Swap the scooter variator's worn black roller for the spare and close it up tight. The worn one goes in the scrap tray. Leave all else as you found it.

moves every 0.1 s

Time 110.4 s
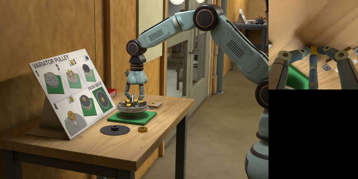C513 R503615669500600500600500498013t500484647i516509647m492505647e573519630

Rt500504499i495498498m503498498
Rt500507497i490495495m506496495
Rt500509496i488493494m508496494
Rt500507496i491493495
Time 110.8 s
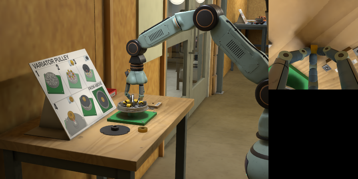C513 R503615669500600500600500498007t500486646i513509646m496502645e573519630

hold
Rt500507497i493491496m503498499
hold
hold
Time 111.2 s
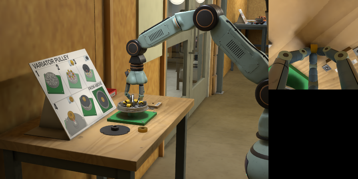C513 R503615669500600500600500498006t500486646i513509646m497501644e573519630

R500493500
R500485500
R500476500i493491495m502499498
R500469499
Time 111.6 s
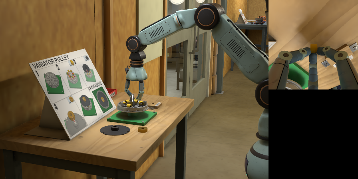C513 R503609669500600500600500498006t500486646i513509646m497501644e574517629

R500458495
R500452488499499499500
R501457475499498499500t500509496i492490494m502499499
R502466461498496499500t500510495i491489493m503499498
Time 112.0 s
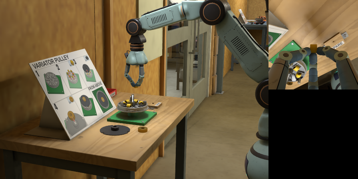C513 R503590663500600500600500500006t500486646i514508646m497501644e579512625

R503481451498495498500t500511495i489488493m504498498
R503492445497495498500t500511494i489488492m505497497
R503498443497495498500t500510495i490489493m502499499
R503499443497495498500i489488493m503499499
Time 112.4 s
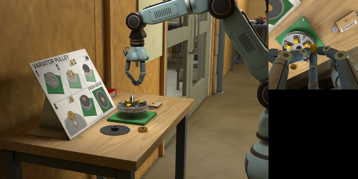C513 R504585641503600497600498507005t500487646i514508646m498501643e583506616

R503504445497495498500t500511495i489488492
R503511451497496498500m503498498
R502520467498497499500i489487492
R501526485
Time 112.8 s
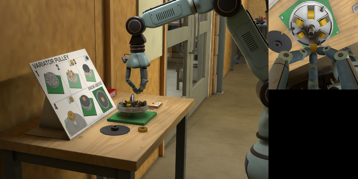C513 R505590620505600494599495514005t500486646i514508646m498501644e584505611

R500525496t500509495i491489493m500500501
R500519500499500500500i492490494m499501501
R500510500t501508496i492491495
R500503500t501509496i491490494
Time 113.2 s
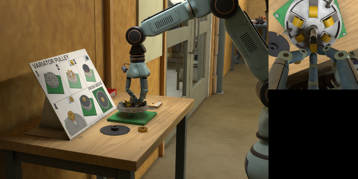C513 R505598619506600493599495514007t500487646i514508646m497502645e582506611

hold
hold
R501503499498503503500
R502506499496506505500
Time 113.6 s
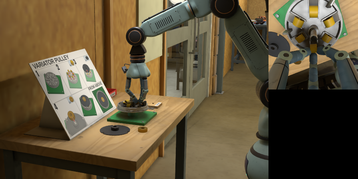C513 R505598619504600492599497512007t500487646i514508646m497502645e583506611

R503506500494505506500
R502505501494502507500
R501503501496500505500
R501502500498500503500
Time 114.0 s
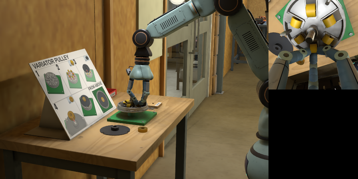C513 R506601619495599485599507508007t500487646i515508646m497502645e587504612

R501502501
R502501502500500500500
R501502501503500496500
R499502499505500493500
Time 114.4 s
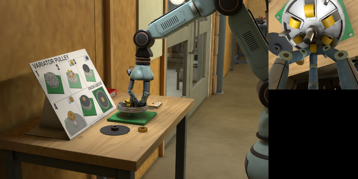C513 R506601619495599486600506508007t500486646i515507646m497502645e586504612

R497503498506500493500t501509495i489491493m500498499
R497503498506500494500t501510495i487489492m501498499
R498503499504500495500t501509496i490491494m499499500
R499502499t501508496
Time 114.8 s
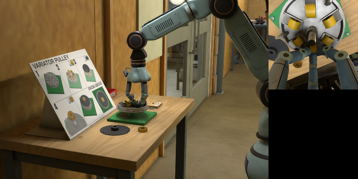C513 R505602619505600493600496508006t500486646i514508646m496502644e581507611

R499502499501500499500t501509495
Rt501511494i490489493m502499499
Rt501512494i489488493m503498499
Rt501511494i489487492m504498498
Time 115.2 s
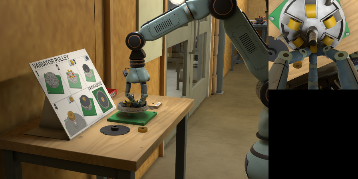C513 R505602619506600494600495508006t500487646i513508646m496502645e581507611

Rt501508496i491491495m502499499
Rt500503499i497497499m500500499
Rt500499500i501501500m498501500
Rt500497500i503502500m497502500
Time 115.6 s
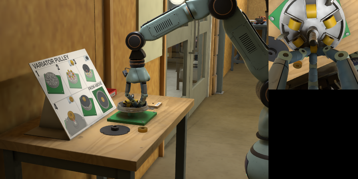C513 R505602619506600494600495508008t500485647i514509646m496502644e581507611

Rt500496499i505502500m495503500
hold
Ri504502501
Rt500501500
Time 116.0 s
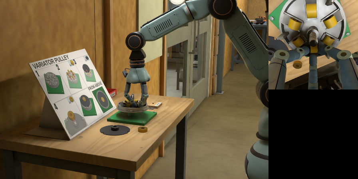C513 R505603619506600494600495508016t500481646i518511646m492504644e581507611

R501499500t500501500i499499500m499500501
R501494500i497498500
R500489500
R499483500i497499500
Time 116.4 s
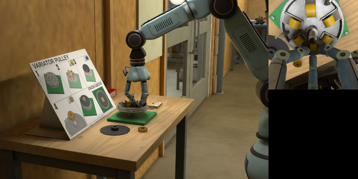C513 R505600619506600494600495508015t500482646i516509646m491504645e582506611

R500479500i499500500m499501500
R500478500t500499501m494504501
R500480500i501501501m493505502
R500488500t500499501
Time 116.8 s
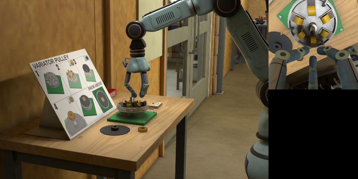C513 R505592619505600494600495508017t500482646i515509646m488506645e584505611

R500496500t500499500
Ri501500500m498501500
hold
R499500499500499500500t500495500i505502500m494503500
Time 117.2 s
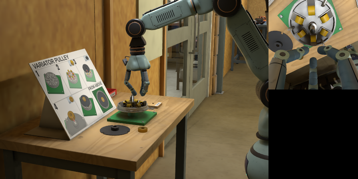C513 R505590619506600494600495508023t500480646i517510647m483509646e584505611

R497500496499493500500t500489500i510505500m490506500
R494500493499485501500i509505500
R490500488500477502500
R487499484500471503500
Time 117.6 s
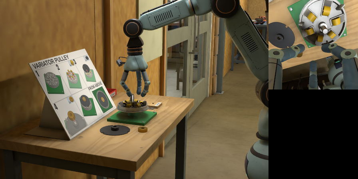C513 R502590615505600495594497534044t500470646i526515647m474515646e583506610

R486499482499466503500
R485499481499463503500
R484499480500461503500
R483499480500461502500
